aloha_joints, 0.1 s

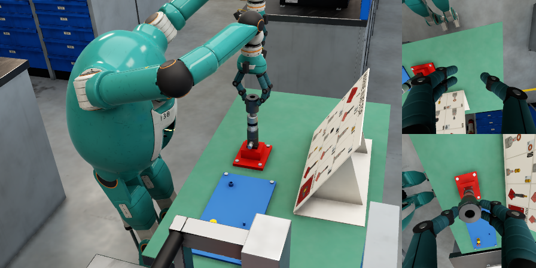R joints 112 42 -72 87 -73 99 -99, 452 -40 1124, 1 -2 -100, 98 -18 1, 35, tips 0 -25 145, 12 27 147, -12 27 147. L joints 122 78 -88 109 -60 94 130, 394 232 1155, 0 -1 -100, 25 97 -1, 42, tips 0 30 146, 12 -29 147, -12 -30 147. Torso joints 483. Base. Camera 787 -1260 1849, -32 76 -56, 94 34 -7
[2.132, 1.368, -1.539, 1.894, -1.054, 1.637, 2.273, 0.33, 0.000, 0.030, 0.146, 0.012, -0.029, 0.147, -0.012, -0.030, 0.147, 1.949, 0.731, -1.260, 1.516, -1.266, 1.722, -1.724, 0.28, 0.000, -0.025, 0.145, 0.012, 0.027, 0.147, -0.012, 0.027, 0.147, 0.483, 0.000, 0.000, 0.000]

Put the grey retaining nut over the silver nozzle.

[2.132, 1.368, -1.540, 1.895, -1.054, 1.636, 2.273, 0.33, 0.000, 0.030, 0.146, 0.012, -0.028, 0.147, -0.012, -0.030, 0.147, 1.925, 0.731, -1.268, 1.537, -1.284, 1.700, -1.714, 0.16, 0.000, -0.001, 0.135, 0.012, 0.006, 0.140, -0.012, 0.006, 0.140, 0.483, 0.000, 0.000, 0.000]
